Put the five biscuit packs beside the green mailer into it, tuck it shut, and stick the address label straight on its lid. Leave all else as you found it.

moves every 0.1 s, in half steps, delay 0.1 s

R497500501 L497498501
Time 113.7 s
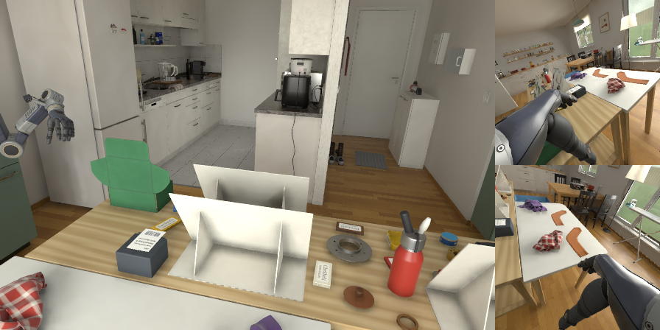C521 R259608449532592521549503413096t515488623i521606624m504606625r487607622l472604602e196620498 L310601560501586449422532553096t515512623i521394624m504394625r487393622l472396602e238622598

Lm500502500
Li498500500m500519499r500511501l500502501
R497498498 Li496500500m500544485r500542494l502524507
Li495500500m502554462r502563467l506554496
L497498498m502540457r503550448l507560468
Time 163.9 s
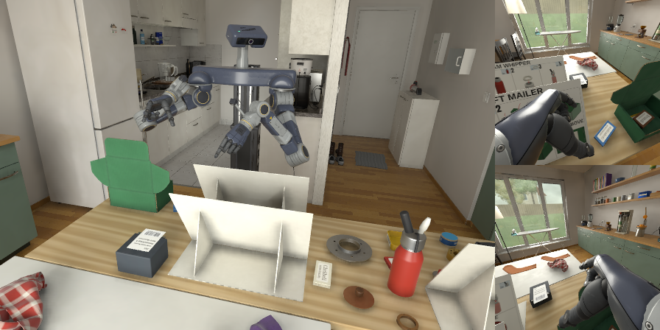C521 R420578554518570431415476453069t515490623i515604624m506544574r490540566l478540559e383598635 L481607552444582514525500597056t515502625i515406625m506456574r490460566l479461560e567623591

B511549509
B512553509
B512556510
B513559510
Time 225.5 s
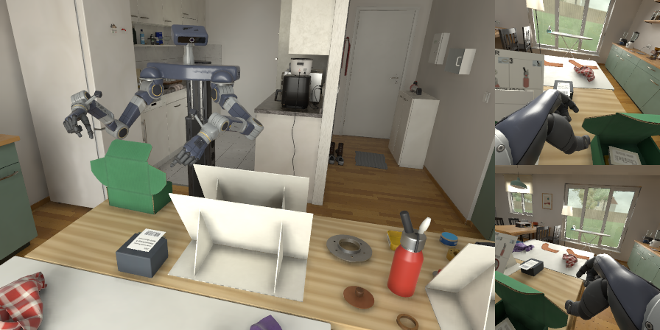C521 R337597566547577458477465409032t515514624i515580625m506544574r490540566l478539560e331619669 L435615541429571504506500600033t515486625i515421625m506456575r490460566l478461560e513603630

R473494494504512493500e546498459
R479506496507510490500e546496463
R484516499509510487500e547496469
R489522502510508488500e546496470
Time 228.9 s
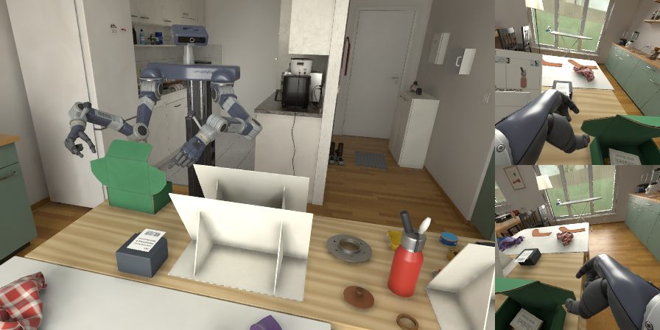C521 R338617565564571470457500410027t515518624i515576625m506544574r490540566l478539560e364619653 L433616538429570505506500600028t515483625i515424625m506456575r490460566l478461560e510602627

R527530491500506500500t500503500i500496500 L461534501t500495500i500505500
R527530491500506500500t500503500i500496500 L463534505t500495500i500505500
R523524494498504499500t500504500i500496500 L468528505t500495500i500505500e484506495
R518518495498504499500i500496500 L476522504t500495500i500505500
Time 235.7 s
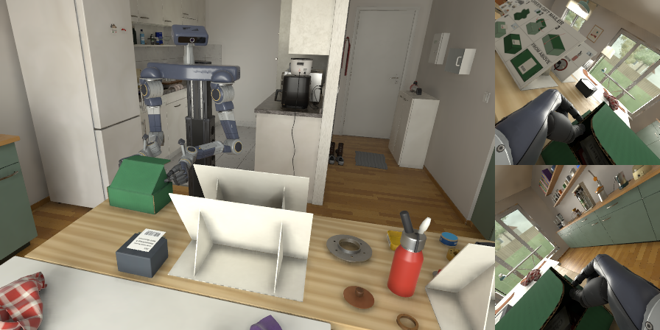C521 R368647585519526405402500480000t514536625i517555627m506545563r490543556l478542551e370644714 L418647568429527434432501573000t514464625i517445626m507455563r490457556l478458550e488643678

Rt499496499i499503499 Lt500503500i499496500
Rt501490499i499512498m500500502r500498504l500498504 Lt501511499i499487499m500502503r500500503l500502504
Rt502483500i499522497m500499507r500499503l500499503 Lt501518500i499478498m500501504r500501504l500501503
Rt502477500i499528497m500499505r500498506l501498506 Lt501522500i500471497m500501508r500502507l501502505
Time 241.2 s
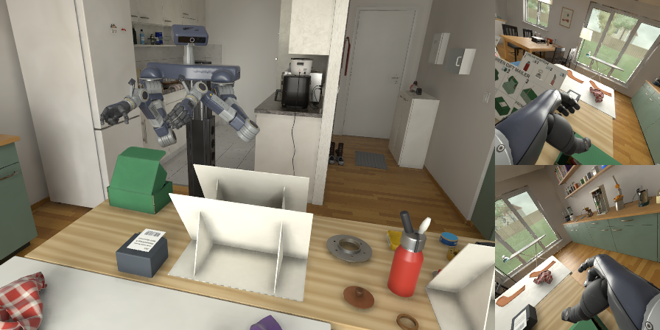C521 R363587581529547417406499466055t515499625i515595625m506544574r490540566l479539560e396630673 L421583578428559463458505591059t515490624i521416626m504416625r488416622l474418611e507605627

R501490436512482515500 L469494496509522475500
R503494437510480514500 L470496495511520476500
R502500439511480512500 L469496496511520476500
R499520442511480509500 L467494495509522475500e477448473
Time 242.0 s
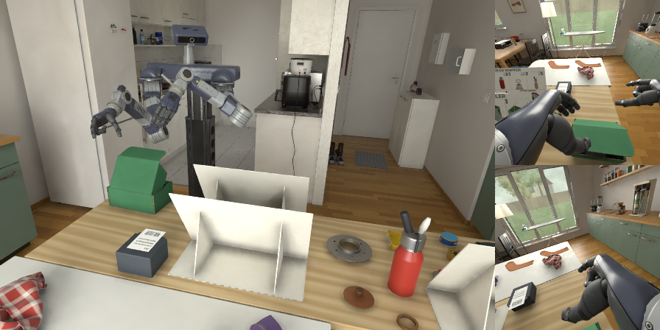C521 R365596556543565437422492438055t515499625i515595625m506544574r490540566l479539560e389619656 L408583576449586497492498600059t515490624i521416626m504416625r488416622l474418611e498583614

R494574470508484503500 L469528496509520475500
R496572469508484503500 L469538496509522475500
R495572468507484504500 L467544495511522476500
R496570469505484503500 L466546497511520476500
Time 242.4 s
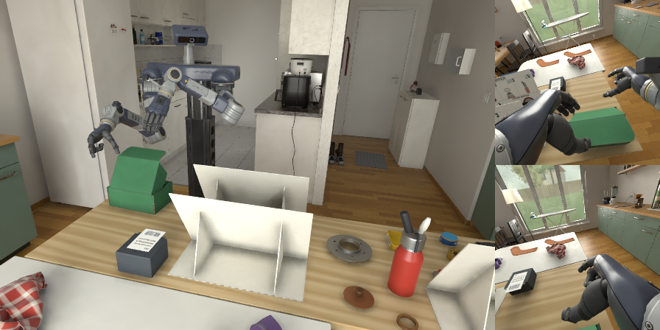C521 R364612548549570448431494428055t515499625i515595625m506544574r490540566l479539560e385620655 L401591575468594512507490599059t515490624i521416626m504416625r488416622l474418611e489578611

R495570471506484502500 L466546497509520475500
R494570470508484503500 L466546497509522475500e447484494
R495570468508484503500 L466546497509522475500
R496566469508484503500 L469546496509520475500
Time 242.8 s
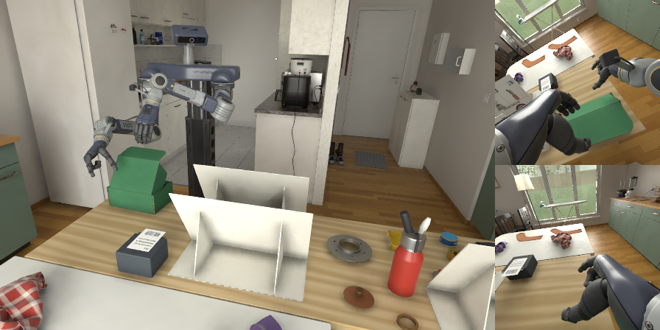C521 R363629541553574459441497419055t515499625i515595625m506544574r490540566l479539560e380619653 L395601574490597524521479596059t515490624i521416626m504416625r488416622l474418611e478575609

R496558473505486503500 L471544497510518478500
R498544482503490502500 L477536499507516483500
R500528488503494502500 L484522502503510488500
R502510497 L493510503502504494500
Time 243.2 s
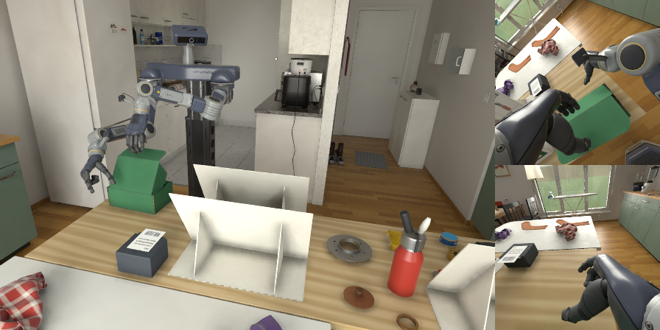C521 R363641535556576467449500414055t515499625i515595625m506544574r490540566l479539560e374614649 L389610573508595530529468590059t515490624i521416626m504416625r488416622l474418611e465574609

R502500501
hold
hold
hold
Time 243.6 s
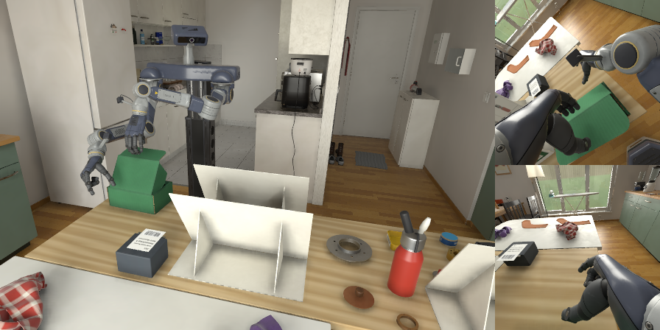C521 R363642535555577468450500414055t515499625i515595625m506544574r490540566l479539560e373613648 L389611574510595531529467590059t515490624i521416626m504416625r488416622l474418611e463574610

hold
R509514504
R521532504 L501502503
R527542506 L501520503
R527540506 L501538503497500501500
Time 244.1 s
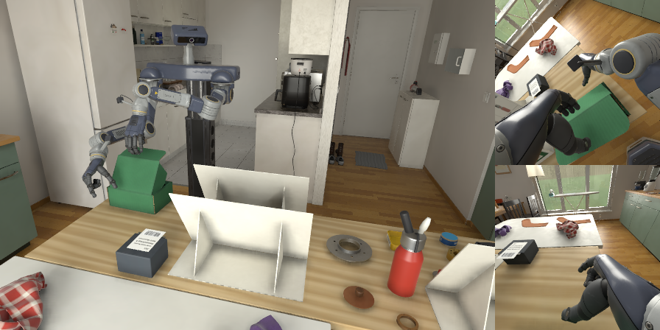C521 R365646535555577468450500414055t515499625i515595625m506544574r490540566l479539560e374615649 L389611573510595531529468590059t515490624i521416626m504416625r488416622l474418611e463574610

R522532510 L502536504491500503500
R516520515 L503524507485500505500e524516499
R511510519 L503514509482500505500
R508506520 L502506511481500507500
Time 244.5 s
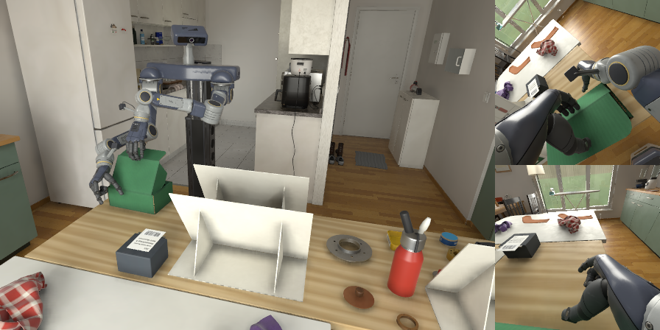C521 R369653537555577468450500414055t515499625i515595625m506544574r490540566l479539560e376618652 L389619574508596525530474592059t515490624i521416626m504416625r488416622l474418611e466579610

R503500514 L503504509483500508500
L503506509483500508500
Rt500498499 L503512507482500505500
L503516507482500505500
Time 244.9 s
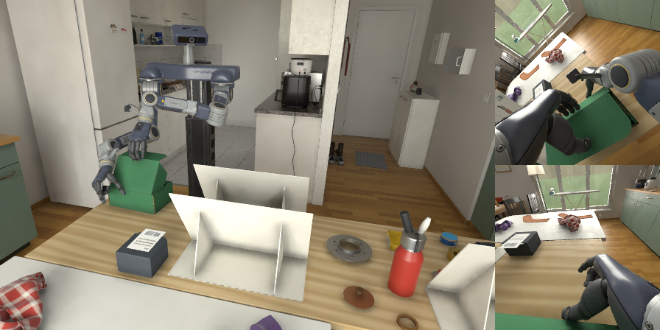C521 R370654539555577468450500414053t515501625i515595625m506544574r490540566l479539560e377620654 L389620575503599511531488594060t515491624i521416626m504416625r488416622l474418611e472582610

L503520507481500507500t500499500
Rt499497499 L501522506481500507500
Rt499496499 L502522504482500505500t500498500e517514504
L502522501481500507500t500497500
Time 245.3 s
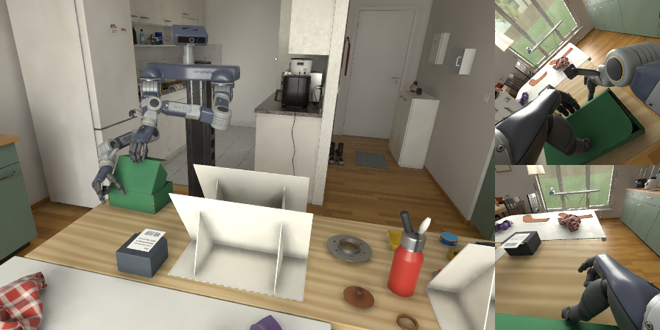C521 R370654539555577468450500414053t516502624i515595625m506544574r490540566l479539560e377620654 L389625575499600497531503595061t515492624i521416626m504416625r488416622l474418611e476586611

Rt499495499 L498522499481500507500
L498522496481500507500t500496500
Rt499494499 L499522494482500505500
L499522494482500505500
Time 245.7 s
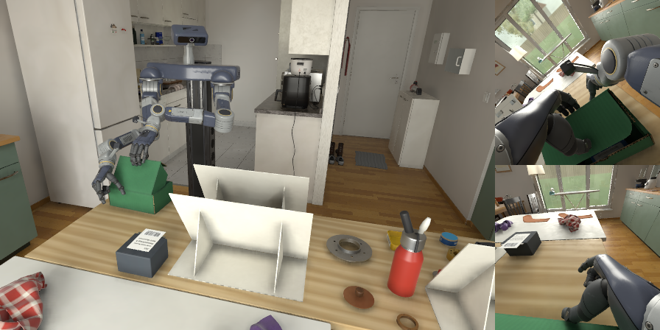C521 R370654539555577468450500414053t516501624i515595625m506544574r490540566l479539560e377620654 L389629574494598483531518593061t515492624i521416626m504416625r488416622l474418611e479590612

R502500504 L499528494482500505500t500496500
L501534498484500506500e505522508
Rt498494499 L502538504488498504500
L503540507t501498500
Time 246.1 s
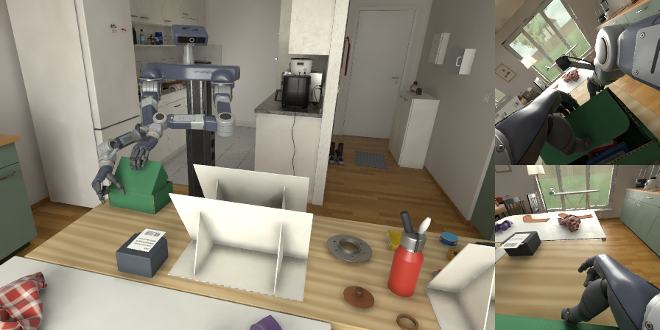C521 R370654539555577468450500414054t516500624i515595625m506544574r490540566l479539560e377620654 L389635573490595471530530590059t515490624i521416626m504416625r488416622l474418611e481595614

L503538509
L506536513501500498500
L506524513507500497500
L507514512513500494500m500502500
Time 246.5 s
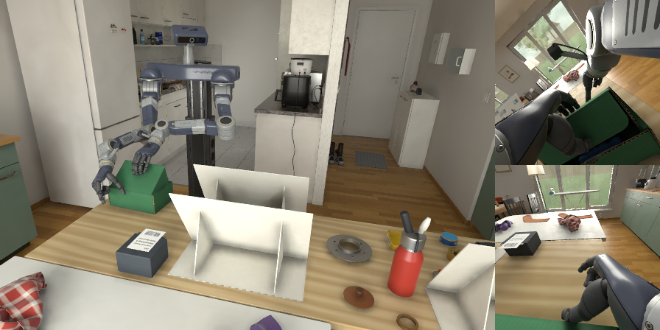C521 R370654539555577468450500414054t515500624i515595625m506544574r490540566l479539560e377620654 L389642575490594469529533590062t515491624i521415625m504415625r488416622l474418611e482599616

L505506510516500494500i500501500m500501500r500502500l499495498
L503504509516500494500t500492500i500504500m500503500r500504500l499500498e494486494
Rt498495500 L505506508518500495500t500491500i500505500m500504500e492486495
Rt498497500 L503506507518500495500t500493500i500506500m500505500r500501500
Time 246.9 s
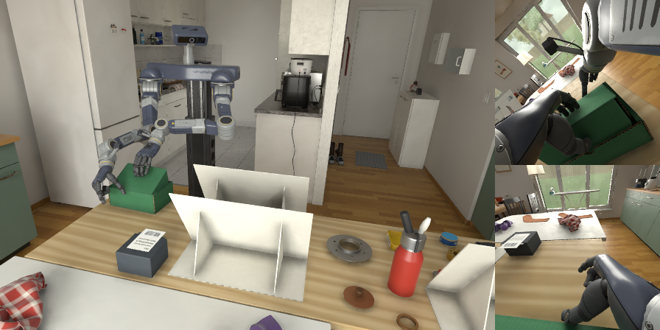C521 R370654539555577468450500414056t515498624i515595625m506544574r490540566l479539560e377620654 L390643577492597478531524592062t515490624i521414625m504412625r488417622l473416611e482598615

Rt499499500 L503508507516498494500i500505500r500501500
L503510507517498492500m500506500
Rt500501500 L501510506517500492500t500493500i500504500m500505500l500501500
Rt500501500 L502508504516500494500r500501500
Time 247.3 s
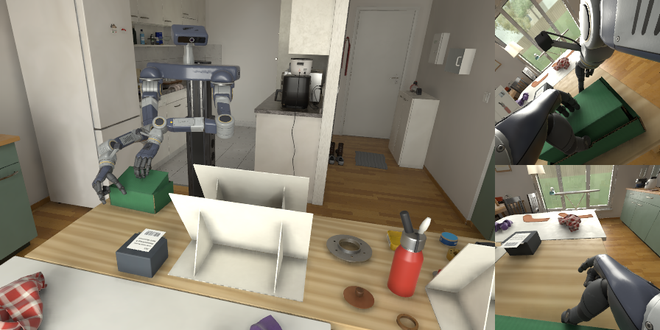C521 R370654539555577468450500414058t514496624i515595625m506544574r490540566l479539560e377620654 L391644578496599489531512594058t515487624i521416625m504412625r488418622l473418609e480596614

Rt501502500 L502510504515500495500t500496500i500503500
Rt501502500 L502512504516500494500t500498500i500502500l500501500
L501514503518500495500i500501500m500504500
L501516503518500495500t500499500
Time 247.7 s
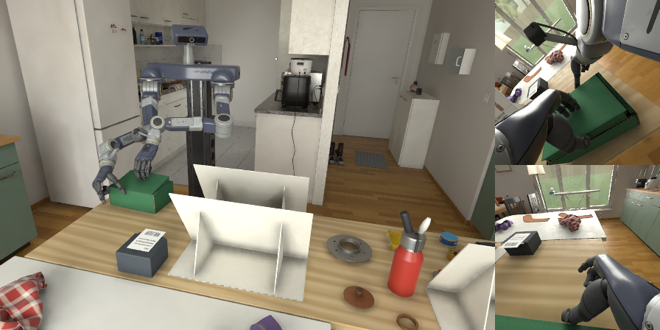C521 R371654539555577468450500414056t515498624i515595625m506544574r490540566l479539560e377620654 L391646579500600499532501595057t515487625i521417625m504413625r488419622l473419609e478596614

L501516503516500494500t500502500m500503500r500497500l500495500
L501512503512500496500t500505500i500499500m500502500l500497500
L501508503507500497500m500502500r500497500l500498500
Li500498500l500498500
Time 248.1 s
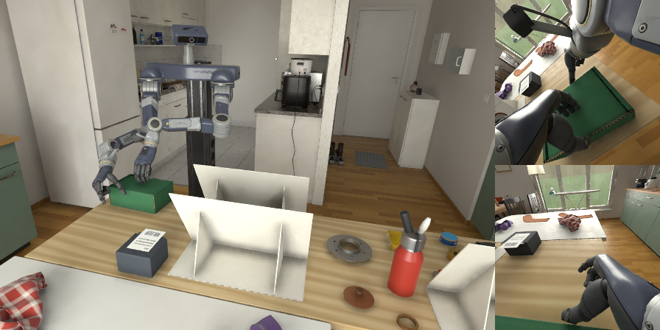C521 R370654539555577468450500414055t515499624i515595625m506544574r490540566l479539560e377620654 L391649579503599510531490594056t515488625i521418625m504416625r488417622l472416609e476596614

hold
L501506503503500499500
Le497496498
Li501498500
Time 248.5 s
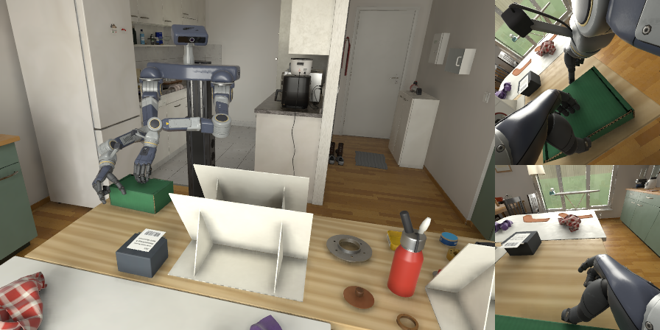C521 R371654539555577468450500414055t515499624i515595625m506544574r490540566l479539560e377620654 L391649580503599510531489594059t515490625i521417625m504416625r488416622l472414609e476596614

hold
R500500500
hold
Lm500500501
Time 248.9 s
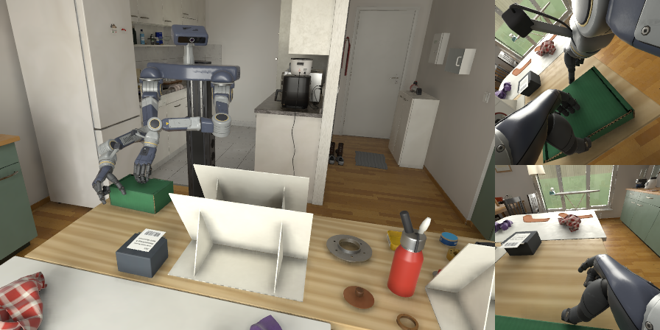C521 R371654539555577468450500414055t515499624i515595625m506544574r490540566l479539560e377620654 L391649580503599510531489594059t515490625i521417625m504417625r488416622l472414609e476595613

hold
Li501497501
R499496497 L503492507t500493499i500509500m500508500r500508500l500509500
R497490491 L505468510t500489499i500511500m500511500r500511500l500512500
R494480487 L519442503496498499500t500490500m500505500r500505500l500505500
R495470490 L543432490487494498500t500497500m500504500r500505500l500503500e532468492
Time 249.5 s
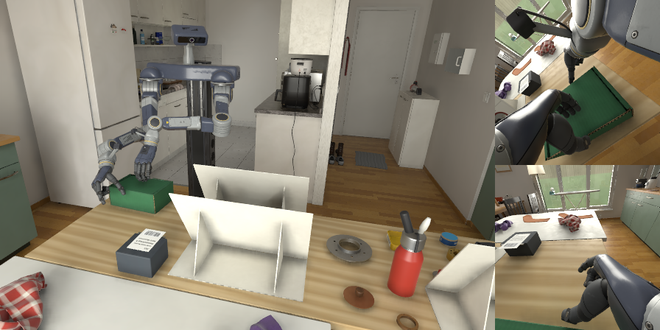C521 R370653538555577468450500414055t515499624i515595625m506544574r490540566l479539560e376619653 L391646580503599511531488594046t515485624i521424625m504423625r488423622l472422609e476594613

R497458493 L564438475481490497500t500498500e548470496
R498452496 L579450463476490496500t500498500i500502500e558478502
R500448500 L583458457473488497500i500501500e562484507
R503446507501500503500 L584462455473488497500t500496500i500502500m500502500e560484511
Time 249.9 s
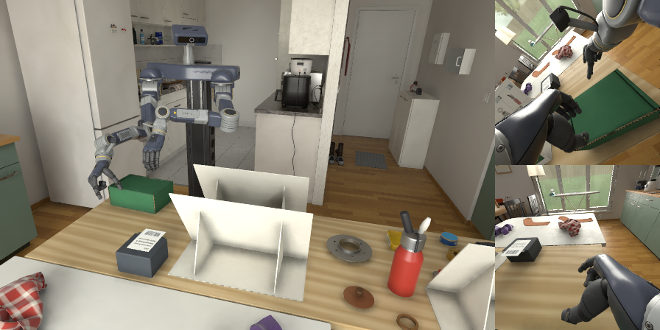C521 R369645535555577468450500414055t515499624i515595625m506544574r490540566l479539560e376615650 L404633575505600497525501597037t515480624i521428625m504427625r488427622l472425609e487588613

R506448513502498504500 L584464455473488497500t499500500i500499500m500501500e562486514
R508448520 L583464457473490497500e562488519
R509450527502498504500 L585464462473490497500t500501500m500499500e561490523
R509454530504498505500 L589464470472488496500e561492528
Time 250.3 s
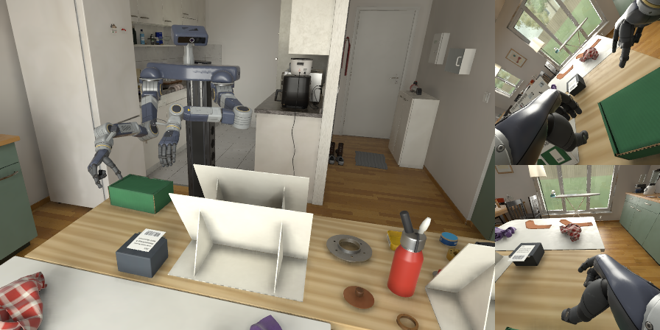C521 R370634538554578469450500413055t515499624i515595625m506544574r490540566l479539560e378615649 L423625564508597478517521596035t515478624i521428625m504428625r488428622l472425609e502585616

R511460534504498505500 L595468483472488496500e564496534
R513466539503496507500 L598474500472488496500e571498544
R515478543505496508500 L599476512473488497500
R515496546505496508500 L598476519473488497500
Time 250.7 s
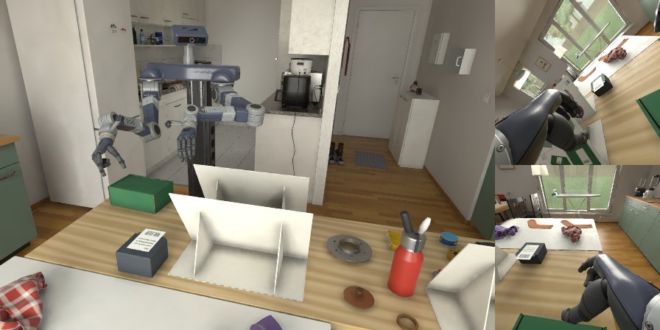C521 R373625545551581472452500412055t515499624i515595625m506544574r490540566l479539560e380616651 L445618559514590458509541591036t515478624i521428625m504427625r488428622l472425609e517584625

R515514546506496506500 L598478521474488495500e564506566
R513526542504496505500 L597478520474488495500e561502571
R510528535504498505500 L598478519473488497500e558502579
R507526529502498504500 L598480519475488498500e552504584
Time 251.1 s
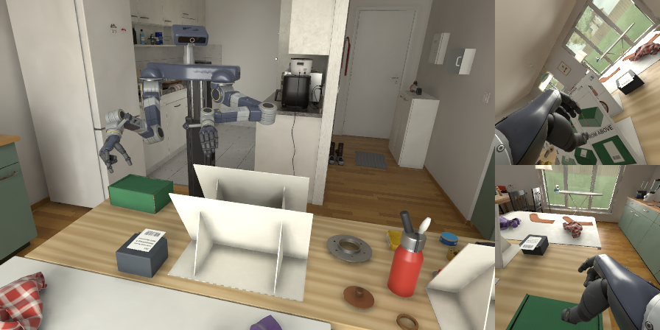C521 R376627554547585475454500411055t515499624i515595625m506544574r490540566l479539560e383622657 L467612562521579442503558581036t515478624i521428625m504427625r488428622l472425609e532585641

R506520520501498503500 L583482516478490497500e540502574
R505514515501498503500 L559486512485494497500e527504558
R501506510 L533490507491496499500e514502533
L514496504
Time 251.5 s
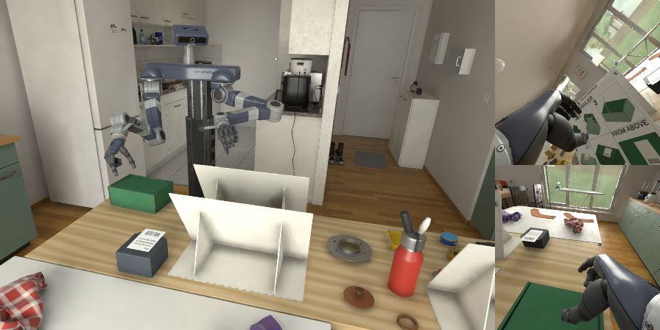C521 R378632559545586477455500411055t515499624i515595625m506544574r490540566l479539560e383626661 L486608565526569432499571571036t515478624i521428625m504427625r488428622l472425609e541586657

L501498503
hold
hold
hold
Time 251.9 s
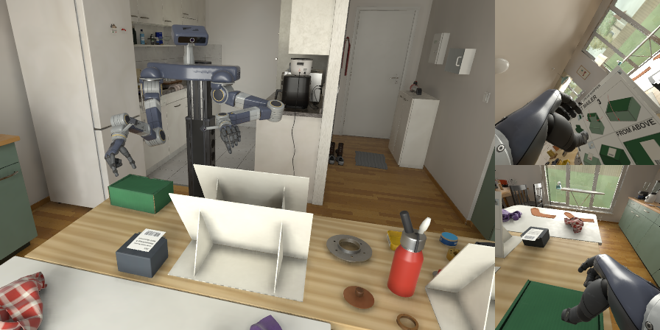C521 R378633559545587477455500411055t515499624i515595625m506544574r490540566l479539560e383626661 L488608566527567431498572570036t515478624i521428625m504427625r488428622l472425609e542586659

hold
R498498503
L499496502
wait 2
L499498504
B501500499
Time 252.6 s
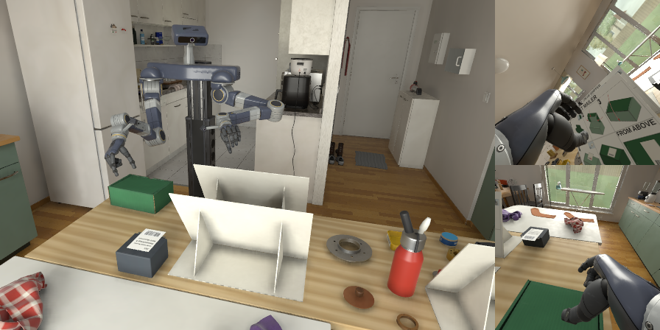C521 R377632560545586477455500411055t515499624i515595625m506544574r490540566l479539560e383626662 L488607566527568431498572570036t515478624i521428625m504427625r488428622l472425609e542586659

B507500490
B519499474
B532498457
B541497445
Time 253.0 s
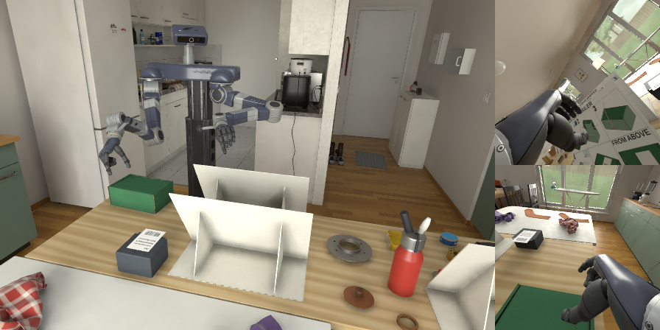C521 R368631558543587474450499413055t515499624i515595625m506544574r490540566l479539560e380626659 L479607559523567430502572569036t515478624i521428625m504427625r488428622l472425609e539586651

B544496440
B542496442
R501496510500500500500 L499494509498500499500 B536497451
B525499466
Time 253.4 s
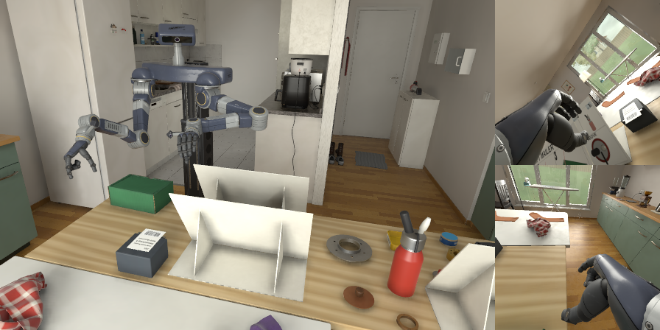C521 R333633552539587468436500423055t515499624i515595625m506544574r490540566l479539560e364626651 L442608532511568427515571569036t515478624i521428625m504427625r488428622l472425609e519586615

R506492509 B511500484
L509496508
hold
hold
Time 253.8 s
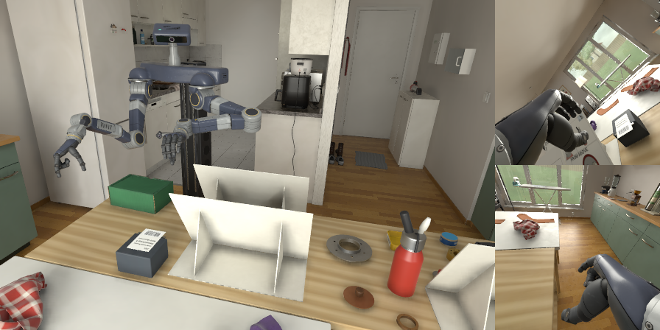C521 R325632553537587466432500426055t515499624i515595625m506544574r490540566l479539560e359627649 L433607529508567426517572567036t515478624i521428625m504427625r488428622l472425609e511586604

hold
hold
R497500501
hold
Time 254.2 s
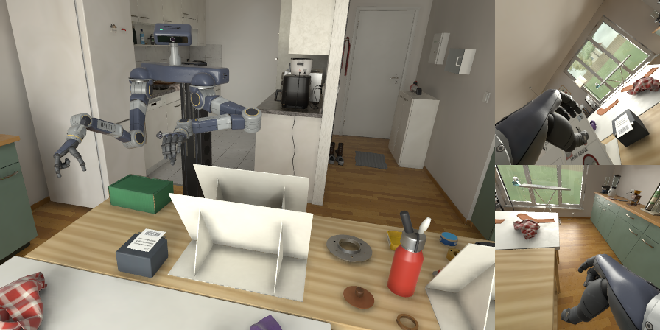C521 R325633552537587466432500426055t515499624i515595625m506544574r490540566l479539560e359626649 L433608528507567426518572567036t515478624i521428625m504427625r488428622l472425609e511586603

hold
hold
hold
Lt500503501i500496501m500502499
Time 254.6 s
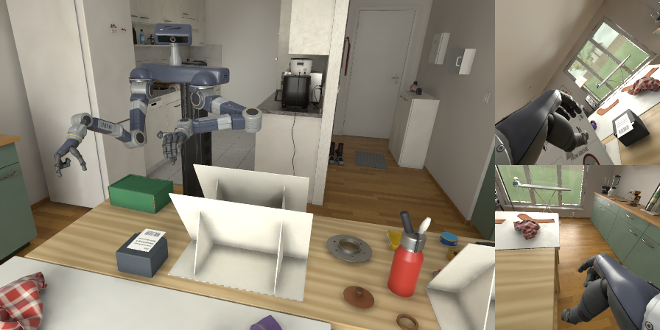C521 R326632553537587466432500426055t515499624i515595625m506544574r490540566l479539560e359626649 L433607528507567426518572567036t515478624i521428625m504427625r488428622l472425609e511586604

Lt499512502i498487502m500515490r500507497l501504500
Lt500520501i496479501m501527471r501527479l504522492
Lt500527498i495474497m502524459r502532458l507535474
Lt501521497i496483497m502512466r502520453l505529458
